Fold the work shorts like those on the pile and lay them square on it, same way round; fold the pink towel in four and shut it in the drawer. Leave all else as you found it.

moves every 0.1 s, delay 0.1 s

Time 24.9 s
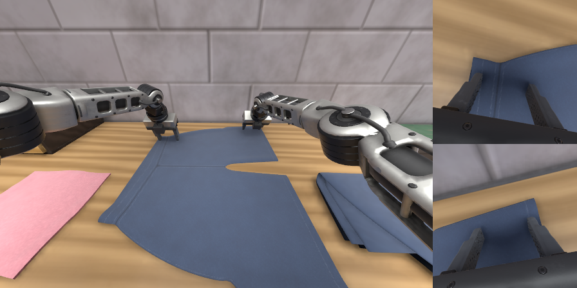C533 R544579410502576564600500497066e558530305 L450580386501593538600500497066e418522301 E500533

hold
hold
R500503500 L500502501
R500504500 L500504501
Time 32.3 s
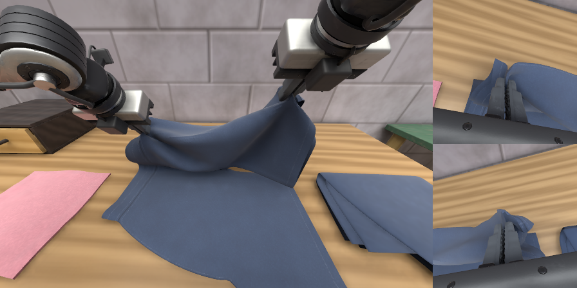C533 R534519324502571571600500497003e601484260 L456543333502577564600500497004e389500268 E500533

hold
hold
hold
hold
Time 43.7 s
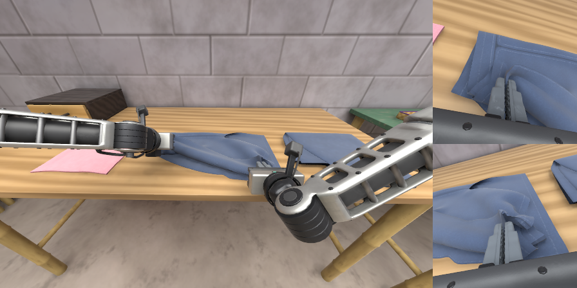C533 R534573333502537593600500498003e591512292 L455573363502560580600500497004e395516285 E500533

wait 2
R500500500
hold
R500500500500500500530 L500500500500500500529
hold
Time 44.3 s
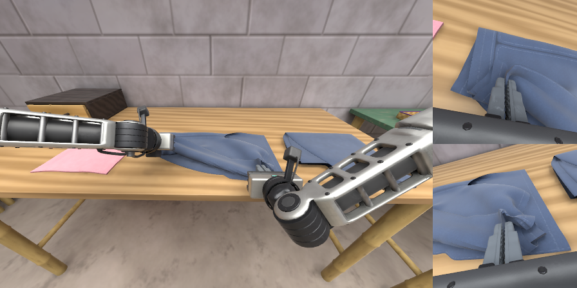C533 R534575333502538593600500497003e591513292 L455573363502562579600500497004e395516285 E500533

hold
hold
hold
hold
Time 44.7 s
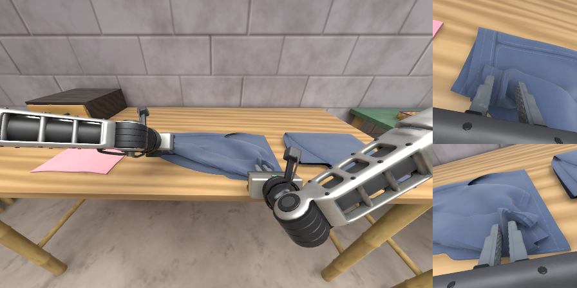C533 R534575333502538593600500498027e591513292 L455573363502562579600500497033e395516285 E500533

R500500499500500500522 L500500499500500500522
R500500495 L500500495
R500499491499500500505 L499499490500500500510
R499494489495500500500 L500495487497500500500
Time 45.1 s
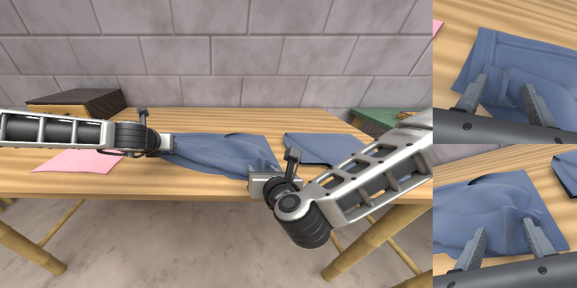C533 R534575332502538593600500497055e591513292 L455573362502562579600500497055e395516284 E500533

R500489490491500500500 L500490486494500500500
R500487490489500500500 L500487485493500500500
R499487491488500500500e508478484 L499487484493500500500
R499486491488501500500 L500488485493500500500
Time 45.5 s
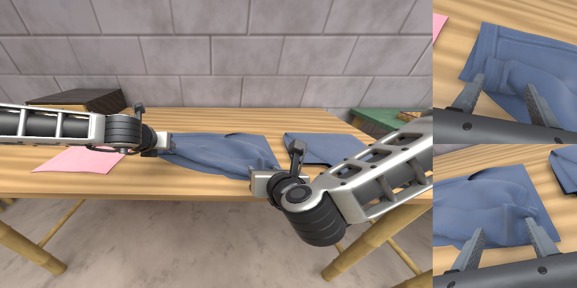C533 R533571328502547588600500497061e594508288 L455570356502567574600500497061e393513282 E500533

R500486489488500500500 L500487485493500500500
R501486487488500500500 L500487485493500500500e499487492
R500487488489500500500 L500488485493500500500
R500492493493500501500 L500493491
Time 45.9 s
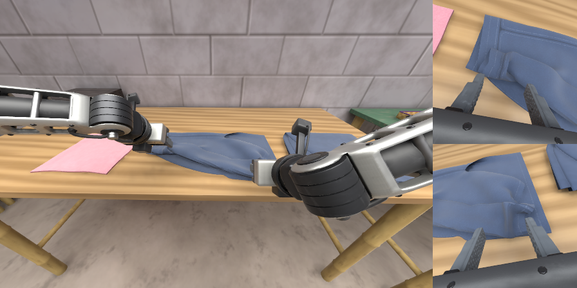C533 R533565323502562578600500497061e597500281 L455564349502574567600500497061e392508278 E500533

hold
R500500500
hold
L500500500
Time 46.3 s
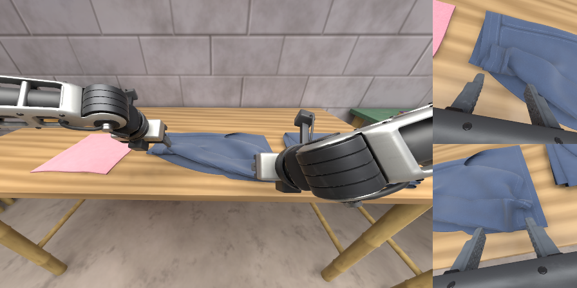C533 R533563321502567574600500497061e599498279 L455562347502576565600500497061e392507277 E500533

R500497500 L500497500
R500491500e499491500 L500492500e501491500
R501484500e499484500 L500485500e501483501
R500480500e499479501 L500479500e501478501
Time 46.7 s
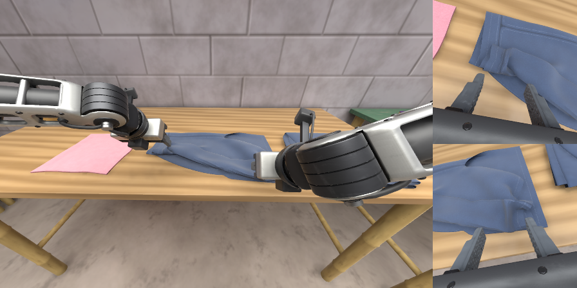C533 R533562321502567574600500497061e599498278 L455562347502576564600500497061e392506277 E500533

R500476500e500477499 L500476500e500478500
R500472500e501476498 L500473500e500476499
R500473500e501476498 L500474500e500476500
R500476500e500476499 L500475500e501476500
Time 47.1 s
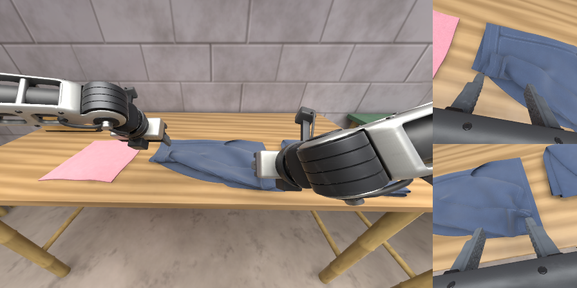C533 R533561321502567574600500497061e599498278 L455561347502576565600500497061e392506277 E500533

R500478501e499477500 L500477500e501477500
R500479500e499478500 L500478500e500478500
R500479500e500479500 L500479500e500479501
R500479500e500479501 L500479500e500479501
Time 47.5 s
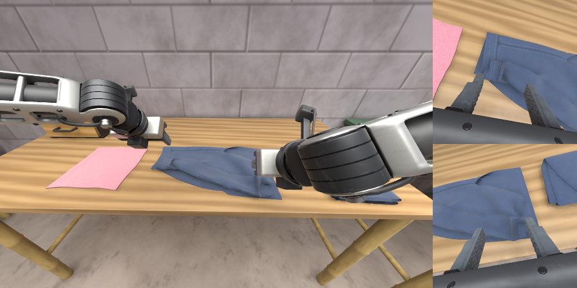C533 R533561321502567574600500497061e599497278 L455560347502576565600500497061e392506276 E500533

R500478500e500478501 L500478500e500478501
R500478500e499477500 L500477500e501477500
R500479500e499478500 L500478500e501478500
R500479500e500479500 L500479500e501479500
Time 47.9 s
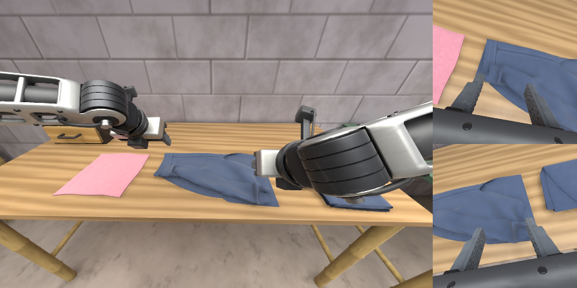C533 R533561321502567574600500497061e599497278 L455561347502576565600500497061e392506276 E500533

R500479500e500480500 L500480500e500479501
R500481500e499480501 L500481500e500480501
R500485500e498482504 L500485500e501481502
R500492500e498488503 L500491500e501487502
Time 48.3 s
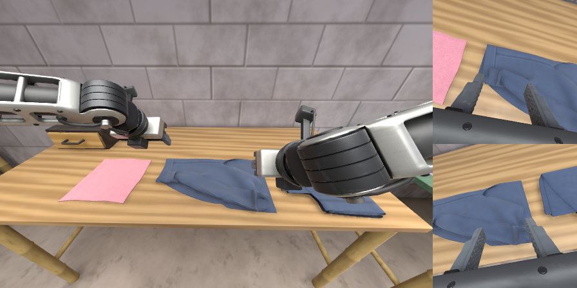C533 R533561321502567574600500497061e599498278 L455561347502576565600500497061e392506277 E500533

Re499495501 Le501495501
hold
hold
hold
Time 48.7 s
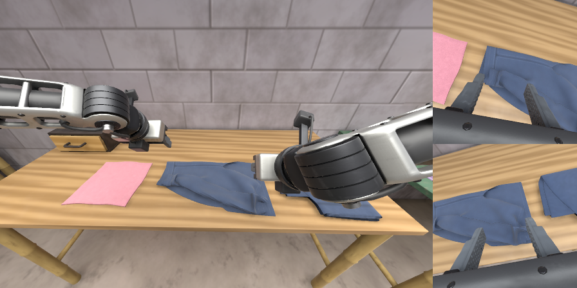C533 R533563321502567574600500497061e599498279 L455563347502576565600500497061e392506277 E500533

hold
R500499500 B503500500
B513500500
B528500500
L500502502499500500500 B543500500
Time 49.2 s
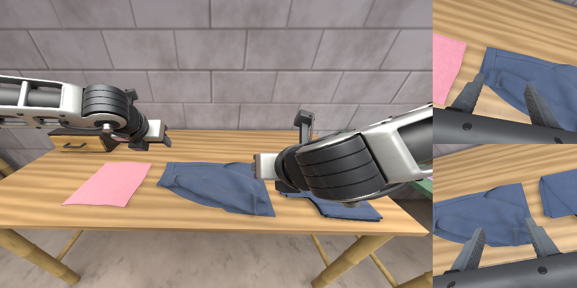C533 R533563321502567574600500497061e599498279 L455562347502576565600500497061e392506278 E500533

B552500500
B554500500
B548500500
L500499500 B537500500
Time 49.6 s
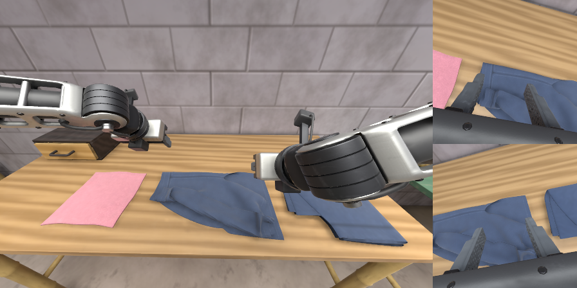C533 R533563321502567574600500497061e599498278 L455563347502577564600500497061e392506277 E500533

B520500500
hold
hold
hold
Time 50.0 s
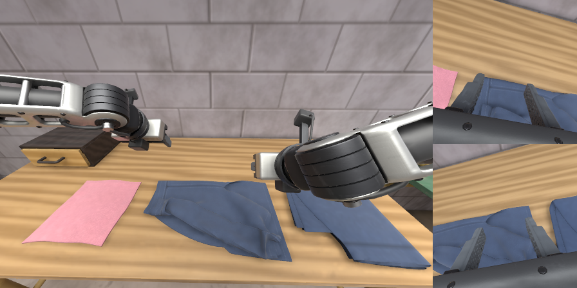C533 R533563321502567574600500497061e599498278 L455563347502577564600500497061e392506276 E500533

hold
hold
hold
hold
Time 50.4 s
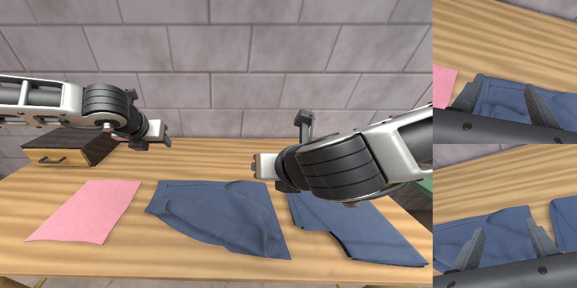C533 R533563321502567574600500497061e599498279 L455562347502577564600500497061e392506277 E500533

E500508
E500529
E500552
E500562
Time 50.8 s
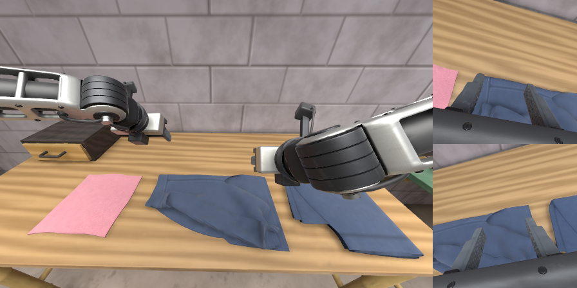C536 R533562322502567574600500497061e599497279 L455561348502577564600500497061e392505277 E500536

E500549
hold
hold
hold
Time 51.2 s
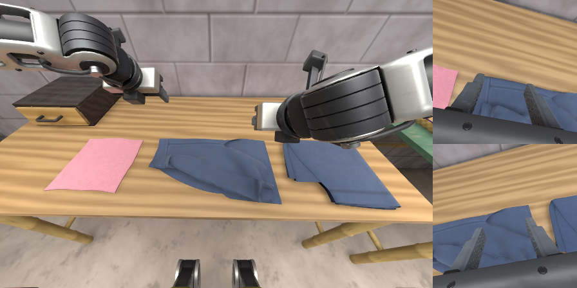C548 R533558324502567574600500497061e599493281 L455557350502577564600500497061e392501280 E500548

hold
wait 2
R502507500495500500500 L500507501495500500500
R504514500489500500497 L499514501490500500497
R505517500486500500500 L499517502488500500500
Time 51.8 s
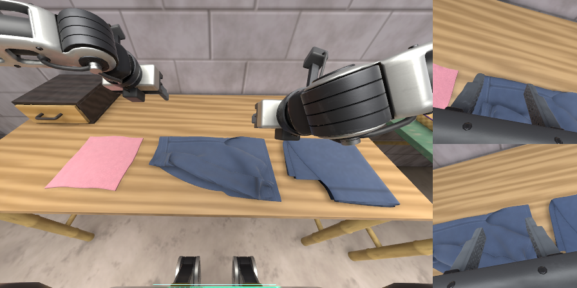C548 R533558324502569573600500497061e599493281 L455558350502578562600500497061e392501280 E500548

R504516499486500501500 L498516502488500500500
R504516499487500501500 L498515501488500500500
R505516499487500500500 L498515501489500501500
R505515499487500500500 L499516502489500501500
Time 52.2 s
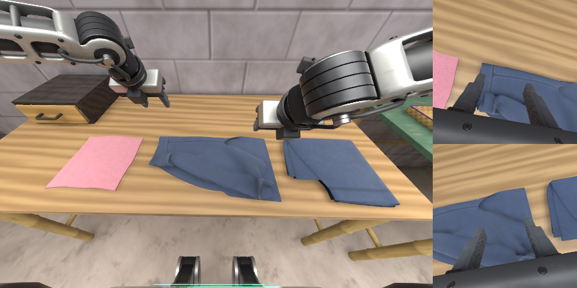C548 R535565324501582557600501497058e602496281 L454565351502588547600499498058e395502284 E500548

R505515499487500500497 L498516502488500500497
R504515499487500500500 L498515501488500500500
R504515499487500500496 L498515501488500500500
R505515499487500500500 L499515501488500500500
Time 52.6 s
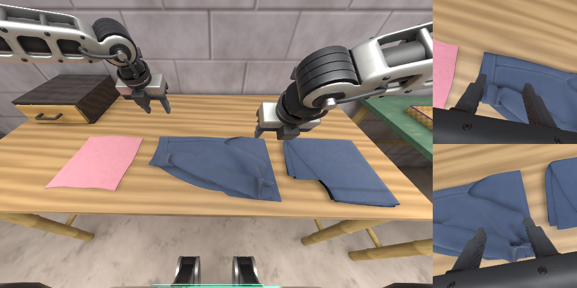C548 R537572323501591541600500497058e603499282 L453572351501595532600500498055e399505288 E500548

R505515499487500500500e499505504 L499515501489500500497
R504515499487500501500e497505505 L498515501489500501500
R504514499487500501497 L498515501488500500500
R505514499486500500500 L499514501488500500500
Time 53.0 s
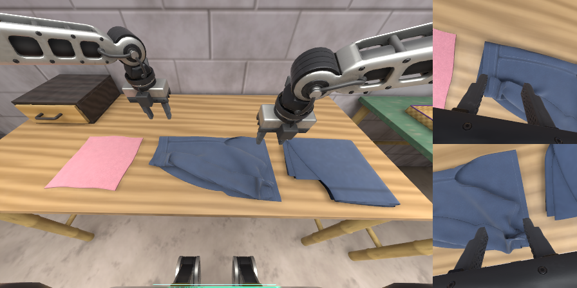C548 R539578323500598522600500497054e602502284 L453578352501599515600500498052e403508293 E500548

R505514499487500500500 L498514501489500500500
R504514499487499500500 L498514502489500501500
R504514498487500500500 L498514501488500501496
R505514499487500500500 L499514501488500500500
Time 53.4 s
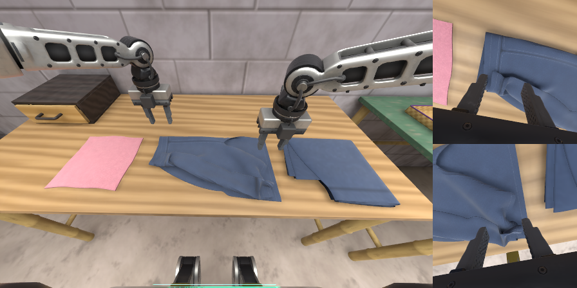C548 R541585323500600502600500497051e601506287 L452584352500600498600500498052e409513298 E500548

R505514499487500500496 L498514501489500500500
R504513499487500500500 L498514502489500500500
R504513499487500500500 L498514502488500501500
R505513499487500500500 L498514501488500501500
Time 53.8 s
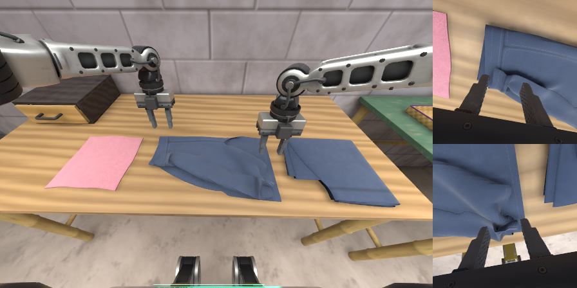C548 R543590322499599483600500497047e598512291 L451590353500598480600500498048e416519303 E500548

R505513499487500500500 L498514501489500500496
R505512499487500500500 L498514501489500500500
R504511499488500500497 L499513501489500500500
R503508499492500500500 L499508501493500501500
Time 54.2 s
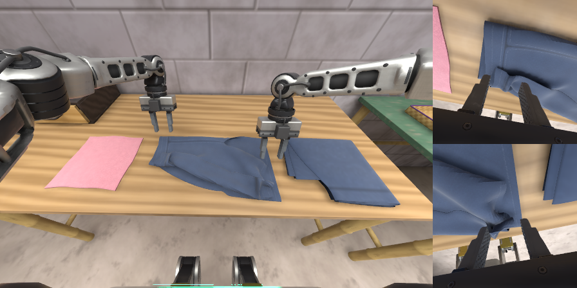C548 R545596322499593464600500497047e595518295 L450596353500593464600500498044e428528307 E500548

hold
L499499500
hold
L500500500500500500500
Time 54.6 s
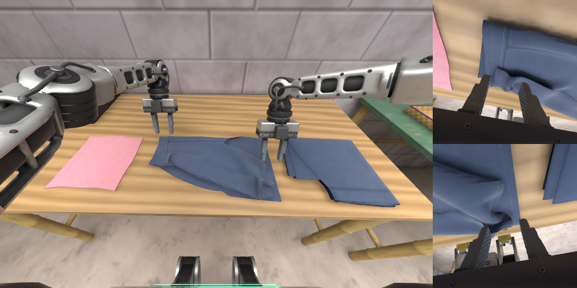C548 R546598321499590457600500497044e593520297 L450598354499591458600500498044e434533308 E500548

hold
L500500500
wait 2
R499500496501506499500 L500500498501495501500
R499500492503511498500e508492494 L501500496503489502500
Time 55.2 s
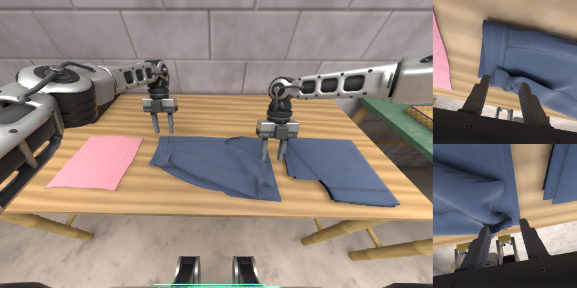C548 R546598321499591458600500497044e593520297 L450598353499591458600500498044e434533308 E500548

R499500490503513497500 L500500496503487503500
R499500490503514497500 L500500496503487503500
R500501492503514497500 L501501496503487503500
R499501492503514497500e505497496 L501500496503486502500e484489495
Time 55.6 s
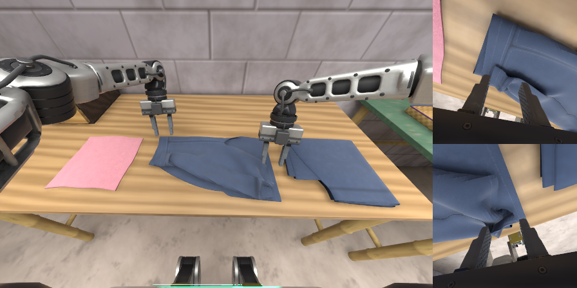C548 R545598317495593463597496477044e597518294 L450598351502592462598504517044e427530307 E500548

R499500492503514497500 L500500496503486502500
R499500492503513497500 L500501496503487503500
R500500492503513497500 L500501496503487503500
R500500493502513497500 L500501496503487503500
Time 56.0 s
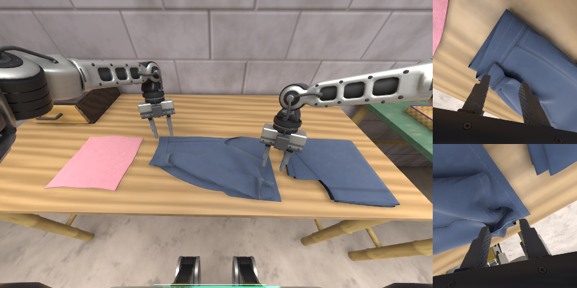C548 R545598314492594468590493458044e600516291 L451599350506594467593507536044e420526305 E500548

R500501493502514497500 L500501497503487503500
R499501493503514497500e508504494 L500502497503487503500
R499500494503513497500e508504494 L500502496503487502500
R500500495503513497500 L500501496503487502500
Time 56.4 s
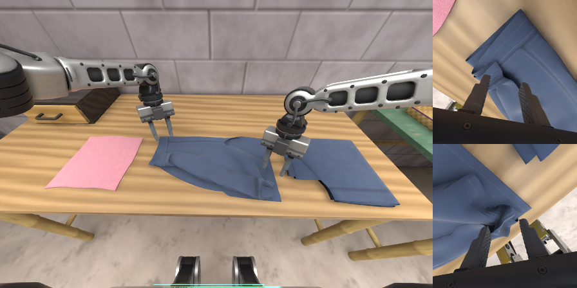C548 R545599311491596474579491440044e603515288 L450599348507596473584509554044e415523303 E500548

R500501495503513497500 L500501497503487503500
R500501495503514497503 L500502497503487503500
R500501495503514497500e507501494 L500502497503487503500
R500501496503513497500e507506495 L500502497503487503500
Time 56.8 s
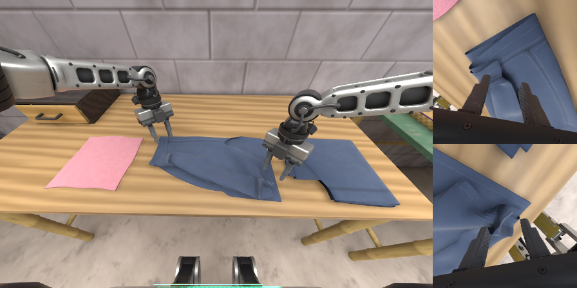C548 R545599309490598480565491425047e606514286 L451600347508597479571509570044e411521301 E500548

R500501496503513497500 L500503497503487503500
R500501496503513497500 L500503497503487502500
R500501497503514497500 L499503497503487502500
R500501498503514497500 L499503498503487503497
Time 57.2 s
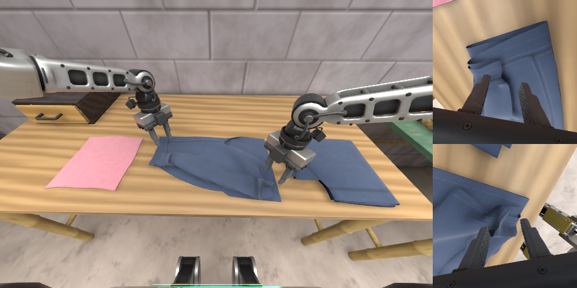C548 R545599307491599486549492413047e608516284 L450601346508599485556508583044e409519299 E500548

R501501497503513497500 L499503498503487503500
R501501498503513497500 L499503497503487503500e494502497
R500501498503513497500e501501499 L499504497503487503500
R500501499503514497500e502505499 L499505497502487503500
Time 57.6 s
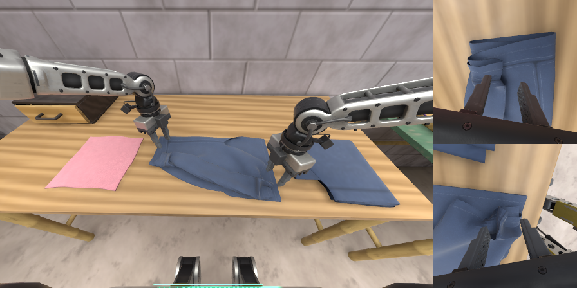C548 R545600306494599492530494405047e608515284 L450602344506599491538506592041e406518298 E500548

R501501499502514497500 L500504498503487503500
R501501499502513497500 L500504498503487502500
R500502499503513497500 L499505498503487502500e496502498
R500503500503513497500 L498505498503487503500e496506499
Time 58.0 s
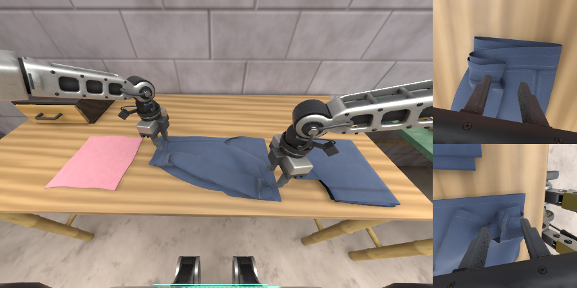C548 R545600306497600497510497401047e608515284 L450604344503600496519503598041e405517297 E500548

R501508500502510498500 L499507497502488503500
R501516500501506498500 L500510497502490502500
R500530500e498523507 L500523497
R500538500e497533507 L500532498
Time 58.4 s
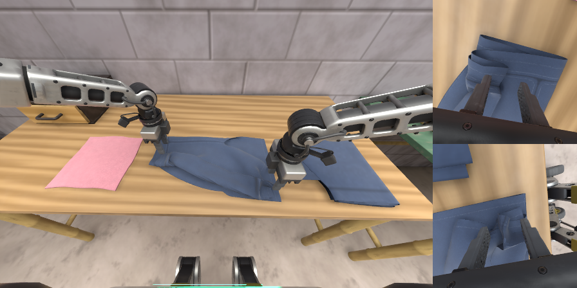C548 R545605306500600500497500400047e607517286 L449608342500600500503500600041e404519297 E500548

R500527500 L499524499500500500500
R500509501 L500509499
hold
hold
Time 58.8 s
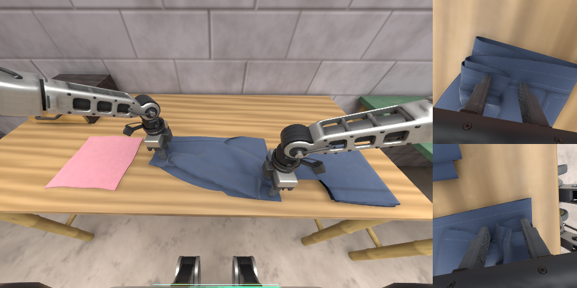C548 R545614306500600500497500400047e606525288 L449616342500600500503500600041e406524298 E500548

hold
R500500500500500500493 L500500499500500500494
R500500500500500500487 L500500498500500500490
L499500497e496503498
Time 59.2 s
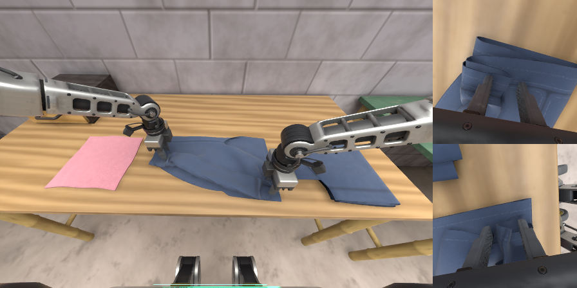C548 R545614306500600500497500400033e606525287 L449616341500600500503500600031e406524298 E500548

R500500500500500500493 L499500497500500500492
L500500497
R500501499500500500493 L501500497500500500494
R500500500 L500500497
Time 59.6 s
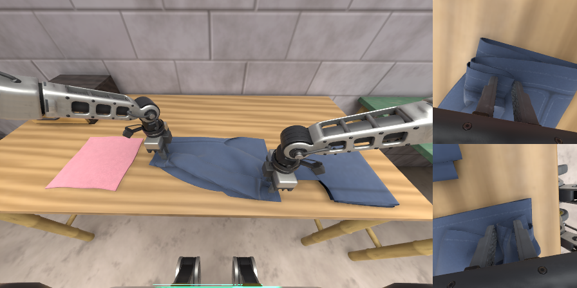C548 R545615306500600500497500400019e606525288 L449617340500600500503500600017e404525297 E500548

R500500500500500500493 L499500497500500500495
L500500498
R500500500500500500496 L500500498500500500496
L500500497
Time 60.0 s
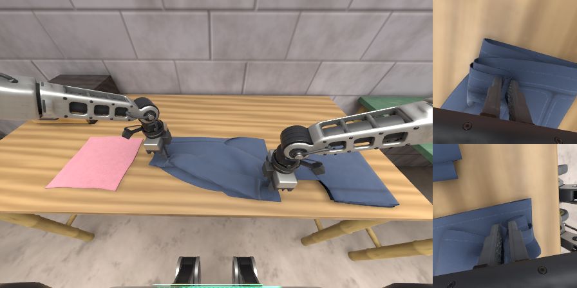C548 R545615306500600500498500400007e606526288 L449617339500600500503500600006e404525297 E500548

R500500500500500500495 L500500497500500500495
L500501497
L500501497
hold
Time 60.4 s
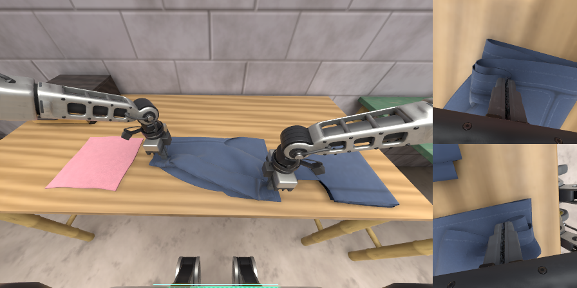C548 R545615306500600500498500400003e606526288 L449617338500600500503500600003e403525297 E500548

hold
hold
L500500500
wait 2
R501491500 L497493500
R502481500 L495485500
R503477501 L494481501
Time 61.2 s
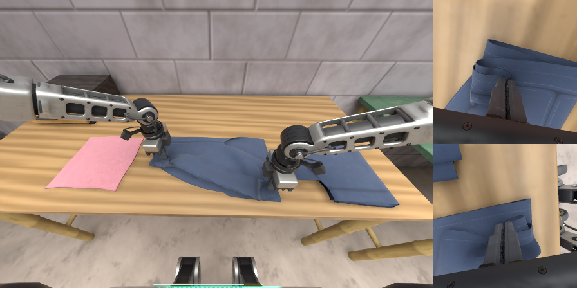C548 R545614306500600500498500400003e606525287 L449616338500600500503500600003e402524296 E500548

R502478502 L494482501
R502478502 L494483501
R502478502500500500500 L494483501
R502478504 L495484501
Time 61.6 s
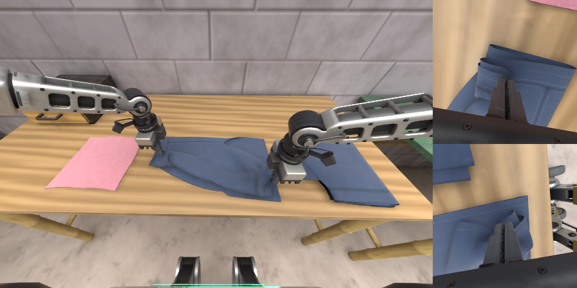C548 R547604306500600500497500400003e609521284 L446608338500600500503500600003e399520293 E500548

R501478504 L495484501
R500478506501500500500 L496485502501500501500
R501478509 L496486504502500501500
R501478514502500500500 L496486506502500500500
